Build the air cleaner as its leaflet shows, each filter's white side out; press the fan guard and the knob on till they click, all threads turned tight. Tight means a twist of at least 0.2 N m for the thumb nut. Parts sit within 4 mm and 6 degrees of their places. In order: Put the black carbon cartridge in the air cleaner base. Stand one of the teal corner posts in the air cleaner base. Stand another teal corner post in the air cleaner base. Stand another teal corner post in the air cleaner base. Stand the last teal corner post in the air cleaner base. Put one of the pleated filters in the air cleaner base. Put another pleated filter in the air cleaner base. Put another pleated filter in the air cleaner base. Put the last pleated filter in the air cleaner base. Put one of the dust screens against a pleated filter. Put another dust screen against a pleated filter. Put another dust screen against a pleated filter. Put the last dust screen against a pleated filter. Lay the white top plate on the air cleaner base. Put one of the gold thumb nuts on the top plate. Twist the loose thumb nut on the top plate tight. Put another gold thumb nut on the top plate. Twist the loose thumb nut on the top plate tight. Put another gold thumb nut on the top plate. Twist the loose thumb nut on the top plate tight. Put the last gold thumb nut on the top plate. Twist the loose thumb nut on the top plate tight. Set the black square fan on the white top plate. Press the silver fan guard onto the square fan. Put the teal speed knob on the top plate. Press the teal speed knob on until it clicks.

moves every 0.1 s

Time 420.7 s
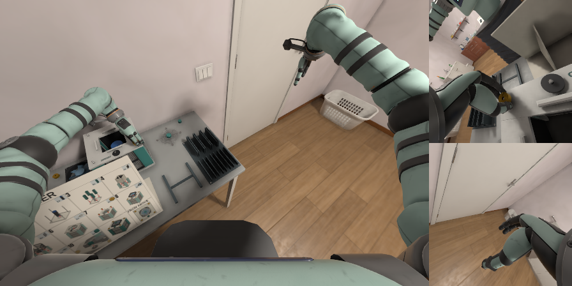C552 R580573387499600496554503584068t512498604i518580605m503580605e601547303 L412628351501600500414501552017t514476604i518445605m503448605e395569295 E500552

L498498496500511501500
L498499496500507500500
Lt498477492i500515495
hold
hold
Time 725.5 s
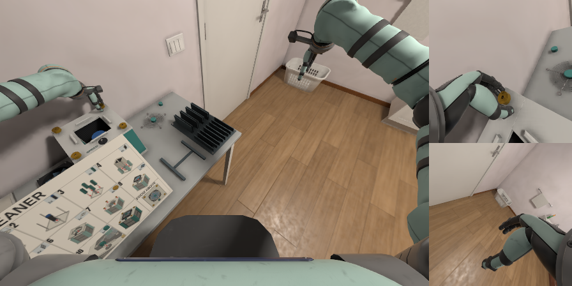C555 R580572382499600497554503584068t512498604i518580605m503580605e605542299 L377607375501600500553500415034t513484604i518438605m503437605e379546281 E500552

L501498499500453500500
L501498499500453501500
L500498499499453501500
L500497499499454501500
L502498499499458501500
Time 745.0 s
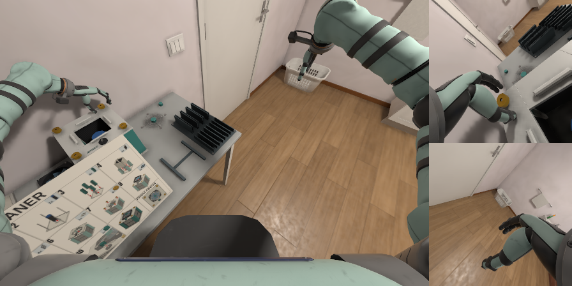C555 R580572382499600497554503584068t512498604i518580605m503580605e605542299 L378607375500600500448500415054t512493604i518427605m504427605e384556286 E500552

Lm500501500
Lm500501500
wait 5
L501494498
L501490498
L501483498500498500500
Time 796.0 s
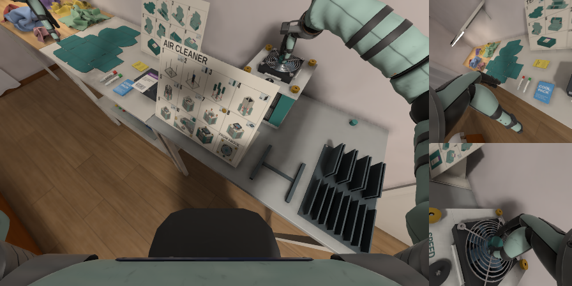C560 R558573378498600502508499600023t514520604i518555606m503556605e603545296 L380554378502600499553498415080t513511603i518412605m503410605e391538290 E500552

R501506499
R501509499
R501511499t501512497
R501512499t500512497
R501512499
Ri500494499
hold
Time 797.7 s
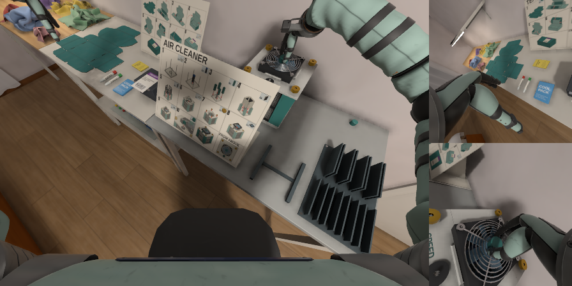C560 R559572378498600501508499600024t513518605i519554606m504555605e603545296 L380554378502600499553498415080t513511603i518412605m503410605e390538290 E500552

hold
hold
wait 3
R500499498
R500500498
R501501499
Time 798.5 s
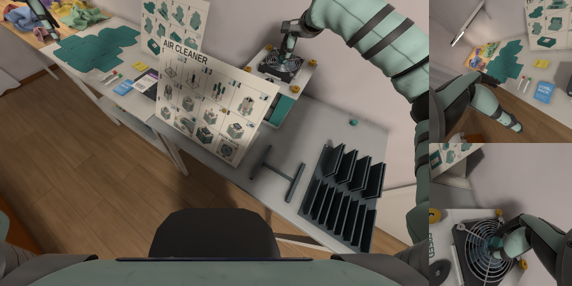C560 R558573378498600501508499600024t513519605i519555606m503556605e603545296 L380554378502600498553498415080t513511603i518412605m503410605e390538290 E500552

R501501499
R500500498
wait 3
Rt500504499i500498499m500498499
Rt501500500i500500501m500499500
Rt500499500i500501500m500501500
Rt500498500i500502500m500502500
Rt500498500i500503500m500502500
Rt500497500i500503500m500503500
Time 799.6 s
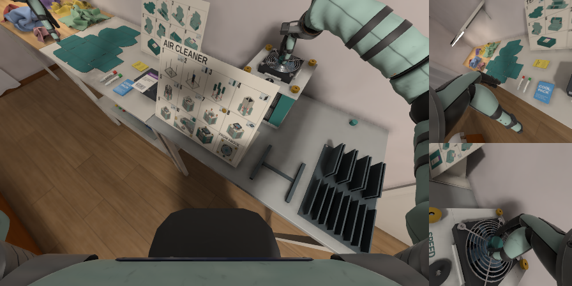C560 R558573378498600501508499600028t513517605i519557606m503559605e603546296 L380554378502600499553498415080t513511603i518412605m503410605e391538290 E500552

Rt500492500i500513499m500508500
Ri499515498
Rt499494500i498513498
Ri499502500
Rt499496500i500497501
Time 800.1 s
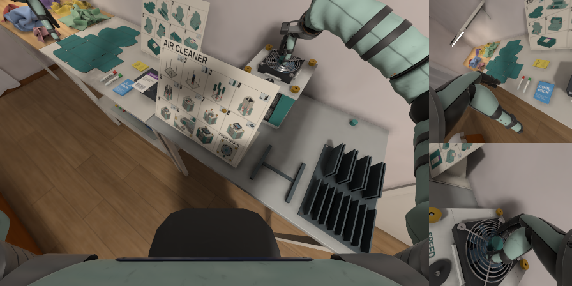C560 R558573378498600501508499600045t513511605i518571605m503566605e603545296 L381554378502600498553498415080t513511603i518412605m503410605e391538290 E500552

hold
R501498499i500497500
hold
R500495499t499500500
R500488498t500503500
R503481497500501500500
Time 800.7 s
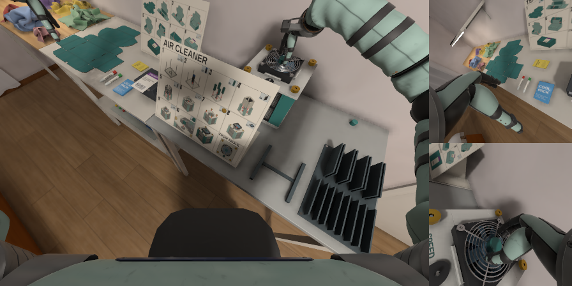C560 R558572378498600501508499600045t512509605i518567605m503566605e603544296 L380554378502600498553498415080t513511603i518412605m503410605e390538290 E500552

R508475496500503500500
R515477494500507500500
R524486492500512500500t500501500
R531496489500516500500
R536504487500518499500
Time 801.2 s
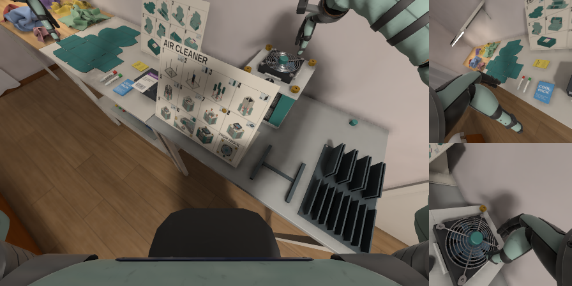C560 R568563375498600502525499597042t513511605i518567605m503566605e607539293 L380554378502600498553498415080t513511603i518412605m503410605e391538290 E500552

R538508487500518499500
R538510487499518500500
R537511487499519500500
R536514487500519499500
R536515487500519499500
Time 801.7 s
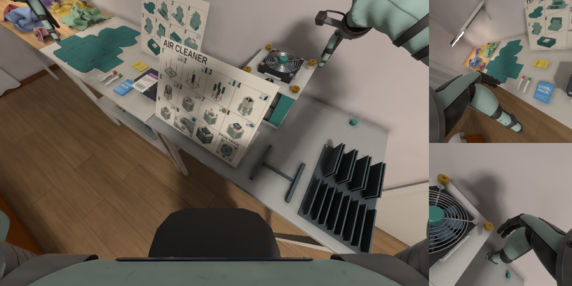C560 R589570368499600502557499582042t513512605i518567605m503566605e615539285 L380554378502600498553498415080t513511603i518412605m503410605e390538290 E500552

R537516487499519500500
R538518487499518500500
R537520487499518499500
R537522487500519499500
R536524487500519500500
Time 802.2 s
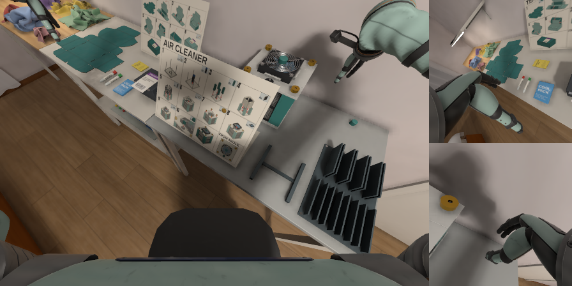C560 R609581362500600501583499556042t513512605i518567605m503566605e621540278 L380554378502600499553498415080t513511603i518412605m503410605e390538290 E500552

R537525487500519500500
R537525488499518499500
R537527487499518499500
R536530487500519500500
R536532487500519500500
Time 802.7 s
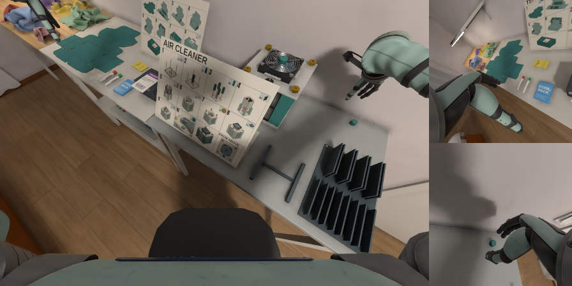C560 R630597355500600500597500523042t513512605i518567605m503566605e622545275 L380554378502600499553498415080t513511603i518412605m503410605e390538290 E500552

R536533487500518499500
R534533488500517499500
R530532489500515500500
R522527492500511500500
R512518495500507499500
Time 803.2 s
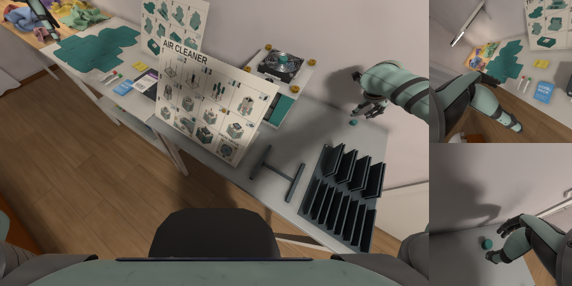C560 R646614350499600499600501495042t513512605i518567605m503566605e620554278 L380554378502600499553498415080t513511603i518412605m503410605e390538290 E500552

R504509497
R501502498
hold
hold
hold
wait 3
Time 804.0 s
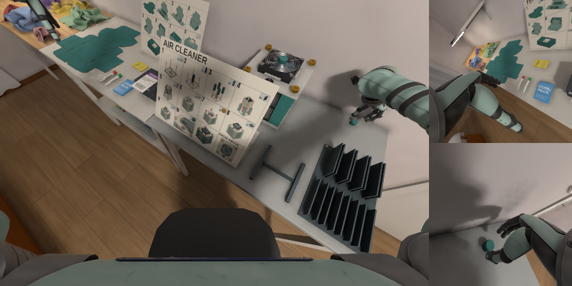C560 R649618349500600499600500491042t513512605i518567605m503566605e619555278 L380554378502600498553498415080t513511603i518412605m503410605e390538290 E500552

R499502499
R500506499
R500510499501500500500
R499513499
R499510499
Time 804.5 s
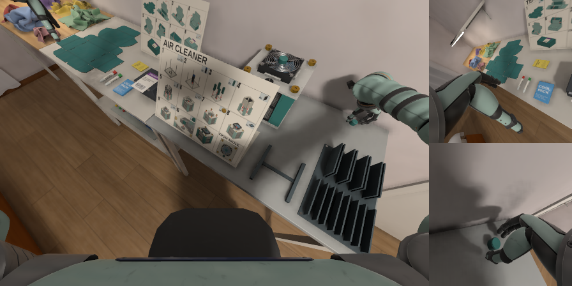C560 R649623349500600500600500491042t513512605i518567605m503566605e618558279 L380554378502600498553498415080t513511603i518412605m503410605e390538290 E500552

R500506498
hold
hold
R499498499
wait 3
Rt500505500i500495500m500495500
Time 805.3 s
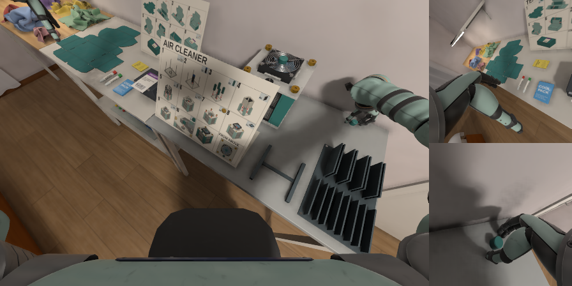C560 R649625349500600500600500491042t513512605i518567605m503566605e618559279 L380554378502600498553498415080t513511603i518412605m503410605e390538290 E500552

hold
Rt500505500i500495500m500495500
Rt500504500i500495500m500495500
Rt500504500i500495500m500495500
Rt500504500i500495500m500495500
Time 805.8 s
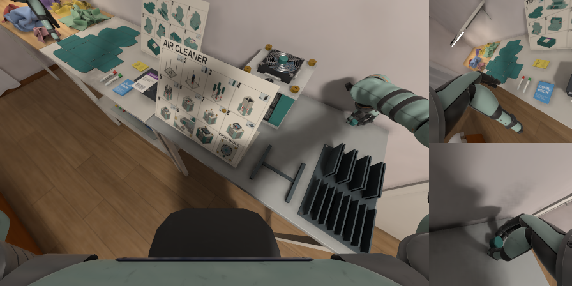C560 R649625349500600500600500491026t513519605i518558605m503558605e618559279 L380554378502600498553498415080t513511603i518412605m503410605e390538290 E500552

Rt500505500i500495500m500495500
Rt500505500i500495500m500495500
Rt500505500i500495500m500495500
Rt500501500i500499500m501500500
Rt500507498i500496499m500499499
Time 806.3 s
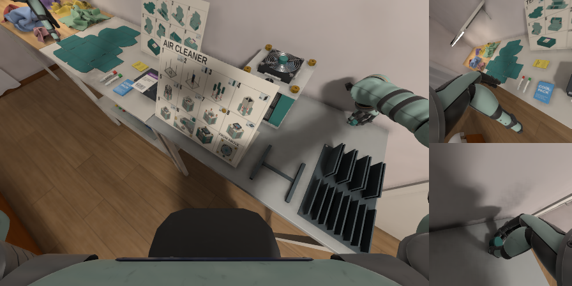C560 R649625349500600500600500491019t513522605i518554606m504554605e618559279 L380554378502600498553498415080t513511603i518412605m503410605e390538290 E500552

Rt501514496i499493497m500497498
Rt501517494i499490496m500495498
hold
Rt500510497i500492498
hold
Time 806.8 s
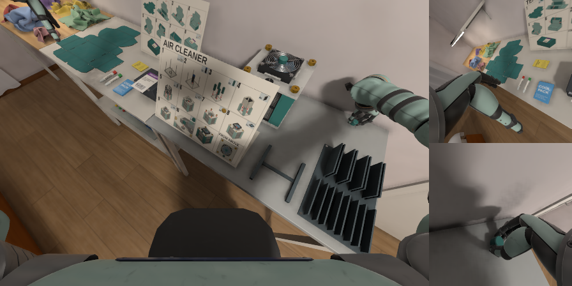C560 R649625349500600500600500491016t513524604i518553605m503553605e618559279 L380554378502600498553498415080t513511603i518412605m503410605e390538290 E500552

hold
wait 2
R500498499
R500497499
R499491499
R499483499e501490501
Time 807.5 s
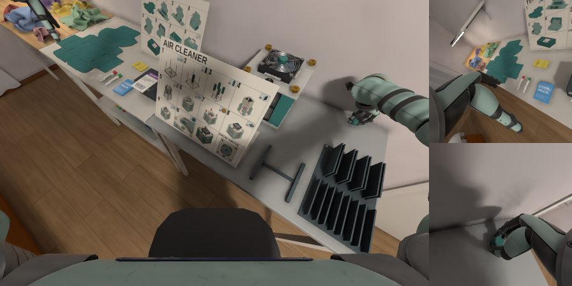C560 R649624349500600500600500491016t513524604i518553605m503553605e618558279 L380554378502600498553498415080t513511603i518412605m503410605e390538290 E500552

R495475499500497501500
R490468499500493500500
R484469500500488500500t501512497
R478473501500484500500t501513496i499491497m500495498
R475476501500482500500t502515496i499490497m500494498
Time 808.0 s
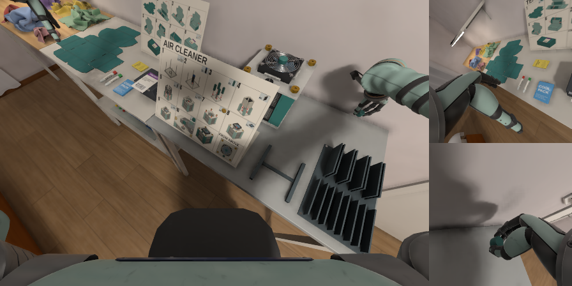C560 R643611350500600501600500505016t513524604i518553605m503553605e623549274 L380554378502600498553498415080t513511603i518412605m503410605e390538290 E500552

R475477502499482501500
R474477502499482501500t501516495
R474477502500481501500
R474477502500481501500
R474478501500481500500
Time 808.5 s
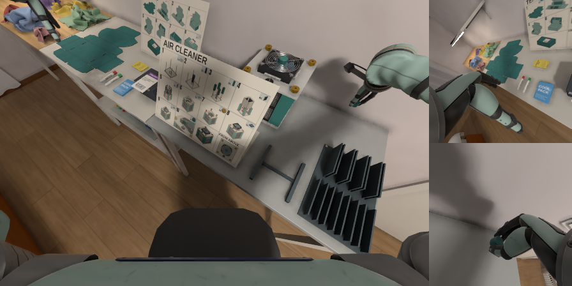C560 R628598352500600500590500543016t513524604i518552605m503553605e626543269 L380554379502600498553498415080t513511603i518412605m503410605e390538290 E500552

R474480501500482500500
R475481502500482501500
R475482502500481501500
R474482502500481500500
R474482502500481500500
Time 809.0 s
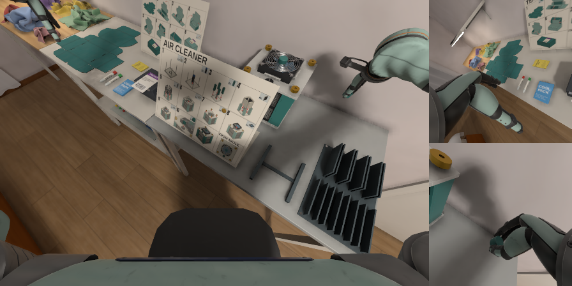C560 R614588353501600500570500572016t513524604i518553605m503553605e627539267 L380554379502600498553498415080t513511603i518412605m503410605e390538290 E500552

R474483502500481501500t500513496
R475483501500482501500t501515496i499489496m501494498
R475483501500482500500
R475484501500481500500t500513496i500491497m501495498
R474485502500481501500t500512497i500493498
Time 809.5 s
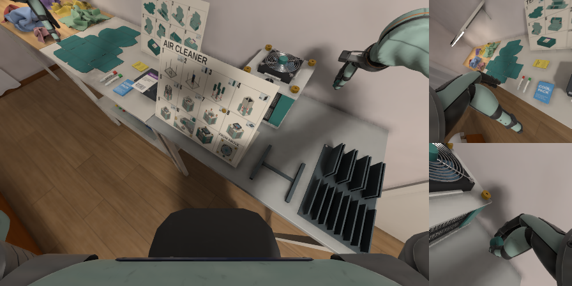C560 R599580354501600500539500592016t513524604i518552605m503553605e627537267 L380554379502600498553498415080t513511603i518412605m503410605e390538290 E500552

R474486502500482501500t501513496i500492497
R475487501500482500500t501511497i499493498m500496498
R475488501500481500500
R474488502500481501500
R474488502500481501500m500496499
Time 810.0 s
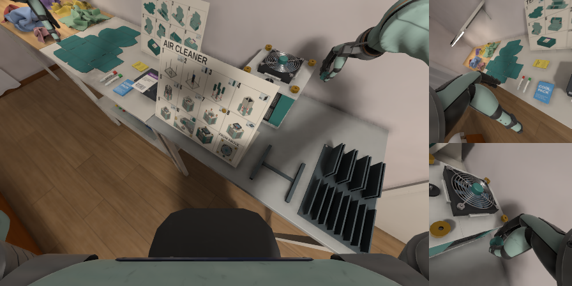C560 R587574356500600500508500600016t513524604i518552605m503553605e625538270 L380554379502600498553498415080t513511603i518412605m503410605e390538290 E500552

R475489501500482500500
R475489501500482500500
R475489502500481501500
R474490502500481501500
R474491501500482500500
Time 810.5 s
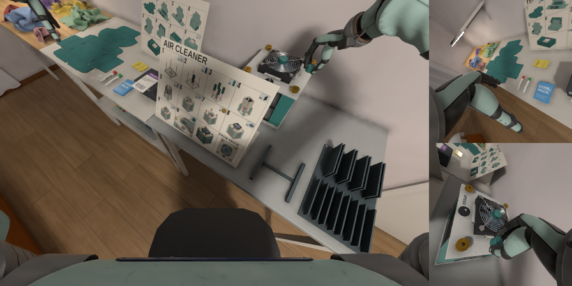C560 R572568357500600500473500596016t513524604i518552605m503553605e621540277 L380554379502600498553498415080t513511603i518412605m503410605e390538290 E500552

R475493501500482500500
R475494501500481501500
R475494501500481500500
R475494502500482500500
R474494502500482501500
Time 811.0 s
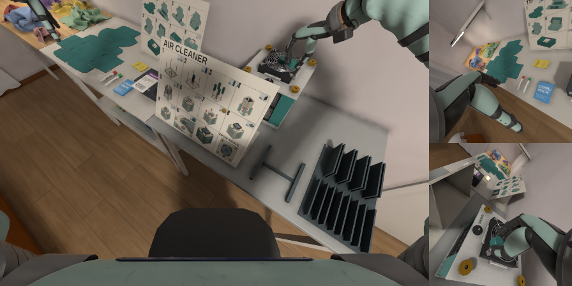C560 R558565358501600500441500580016t513524604i518552605m503553605e615542285 L380554379502600498553498415080t513511603i518412605m503410605e390538290 E500552

R475496501500482500500t500512497m500495498
R478501501501484500500
R482508500501487501500
R489517499500491501500t501511497
R495522499500496500500
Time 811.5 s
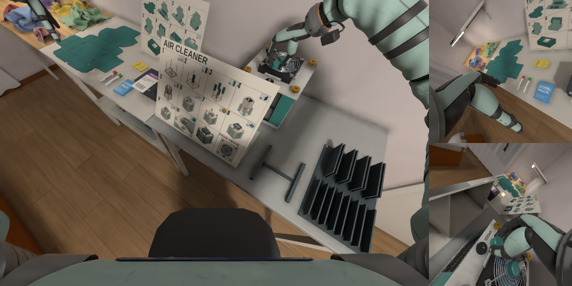C560 R546569359500600500419500558016t513524604i517552605m503553605e608547292 L381554378502600498553498415080t513511603i518412605m503410605e391538290 E500552

R499517499
R500509499
R501503499500500500500
hold
hold
hold
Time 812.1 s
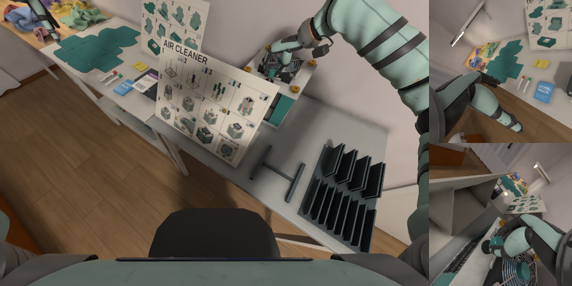C560 R546574360500600500418500558016t513524604i517552605m503553605e608550292 L380554378502600498553498415080t513511603i518412605m503410605e390538290 E500552

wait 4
Rt500511497
hold
hold
hold
R500501498
R500503498
R501505498
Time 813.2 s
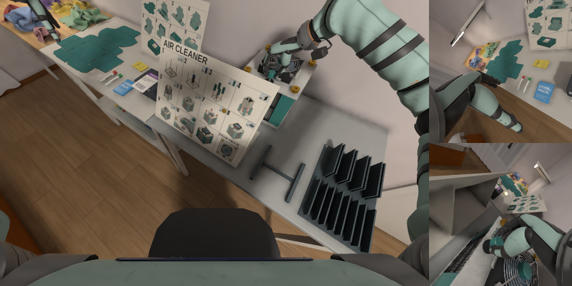C560 R546576359500600500418500558016t513524604i517552605m503553605e608550291 L380554378502600498553498415080t513511603i518412605m503410605e391538290 E500552

R501506498
R501506498
R501505499
R500503499
R500501499
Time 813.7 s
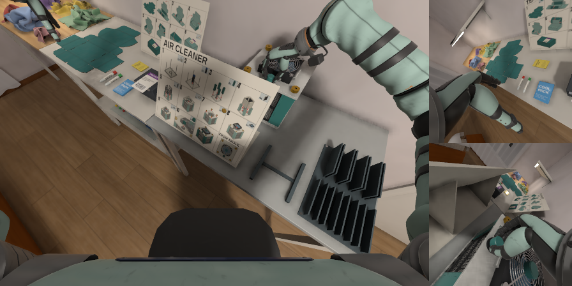C560 R546579359500600500418500558016t513524604i517552605m503553605e609552291 L380554378502600498553498415080t513511603i518412605m503410605e390538290 E500552

hold
hold
R500499498
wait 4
Rt501505499i500496499m500498499
Rt501500500i500499500m500499500
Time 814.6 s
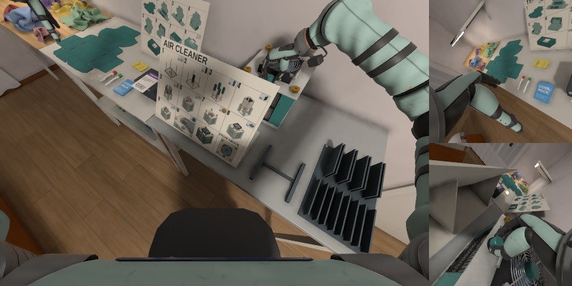C560 R546579359500600500418500558017t513523604i518553605m503553605e609552291 L381554378502600498553498415080t513511603i518412605m503410605e391538290 E500552

Rt500499500i500501500m500501500
Rt500499500i500502500m500502500
Rt500499500i500502500m500503500
Rt500498500i500503500m500503500
Rt500494500i500507500m500507500
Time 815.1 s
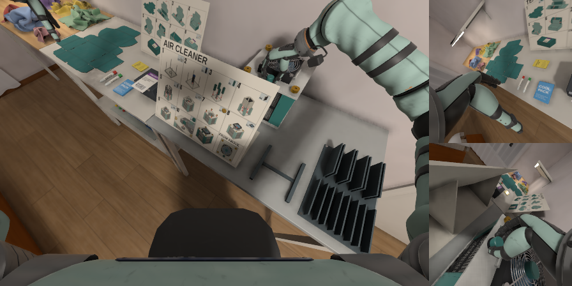C560 R546579359500600500418500558022t513521605i518555606m503556605e609552291 L380554378502600498553498415080t513511603i518412605m503410605e390538290 E500552

Rt500496500
Rm501504500
hold
hold
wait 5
R501497499
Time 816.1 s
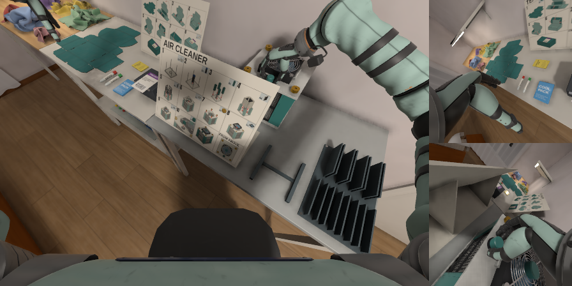C560 R546579359500600500418500558032t513517605i518562606m504562605e609552291 L380554378502600498553498415080t513511603i518412605m503410605e391538290 E500552

R501495499
R501492499
R501489499
R501488499
R501490499
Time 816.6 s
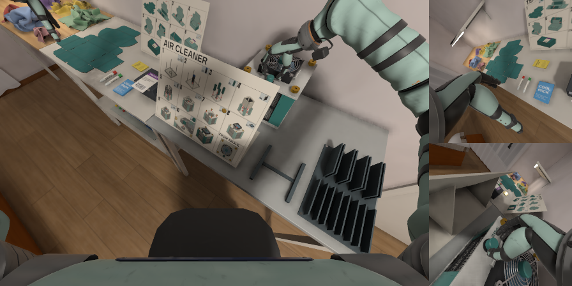C560 R546575359500600500418500558032t513517605i518562606m504562605e609550291 L380554378502600498553498415080t513511603i518412605m503410605e391538290 E500552

R501494499
hold
R500498499
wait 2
Rt500506500i500494500m500495500
hold
Rt500506500i500494500m500495500
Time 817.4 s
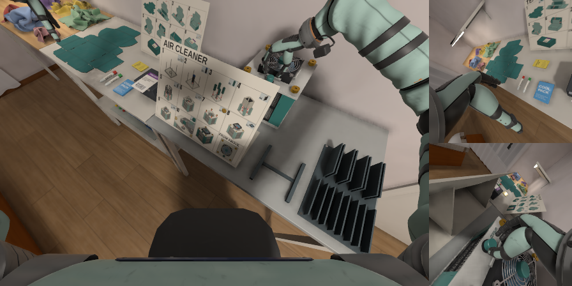C560 R546574359500600500418500558024t513521605i518557606m504558605e608550291 L381554378502600498553498415080t513511603i518412605m503410605e391538290 E500552

Rt500505500i500494500m500495500
Rt500504500i500494500m500495500
Rt500505500i500493500m500495500
Rt500505500i500493500m500495500
Rt500505500i500493500m500495500
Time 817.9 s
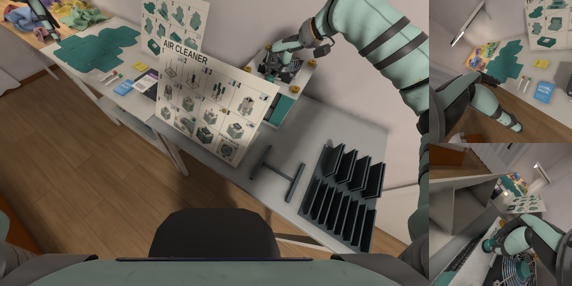C560 R546574359500600500418500558010t513527605i518549606m504552605e608550291 L380554378502600498553498415080t513511603i518412605m503410605e391538290 E500552

Rt500505500i500493499m500495500
Rt500505500i500495499m500495500
Rt500506500m500495500
Rt500504499i500497499m500499499
Rt501512495i499492497m500496498
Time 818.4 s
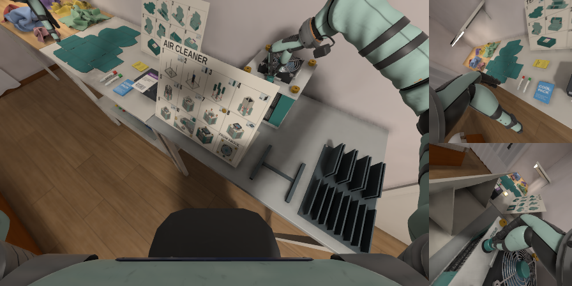C560 R546574359500600500418500558000t513534605i518543606m504544605e608550291 L380554378502600498553498415080t513511603i518412605m503410605e391538290 E500552

Rt501514494i499490496m500496498
Rt501505499i499496499m500499500
Ri499497499
Rt501503499i499497499
Ri500497499
R501499499t501503498
R501500499
R500502499
R500504499
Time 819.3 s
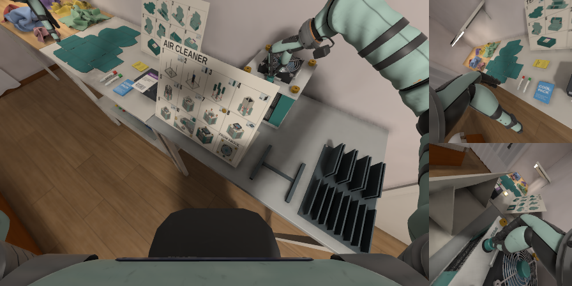C560 R546575360500600500418500558000t512535604i518542606m504543605e608550291 L380554378502600498553498415080t513511603i518412605m503410605e391538290 E500552

R500505498
R501506498t501508498i499495498m500498500
R501509499t502518493i498488495m500495498
R501511500t504527487i498482491m500493496
R501513500
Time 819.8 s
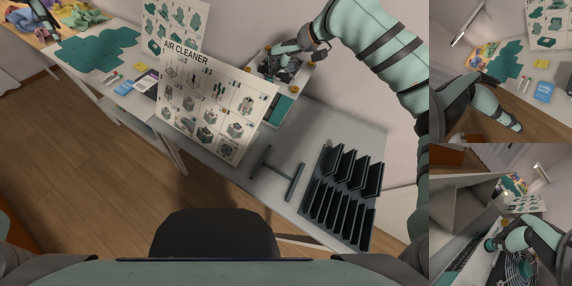C560 R546576360500600501418500558000t510537604i517540605m503541604e609551292 L381554379502600499553498415080t513511603i518412605m503410605e391538291 E500552

R500514502
R500514503t506522489i499486493
Rm502494497
R499512503t506521489i499488493
R499509503i499487493
